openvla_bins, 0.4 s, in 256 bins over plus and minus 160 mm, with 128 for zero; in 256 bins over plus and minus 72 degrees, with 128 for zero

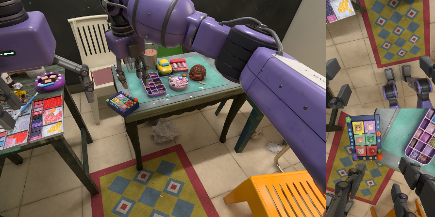R -105 -102 608, 4 70 71, 84 -41 36, 56. L -218 -2 348, 0 71 70, 94 -23 24, 128. Camera 494, 0 -71 -70

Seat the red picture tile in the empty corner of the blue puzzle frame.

129 127 126 129 128 128 153 128 128 128 128 128 128 255
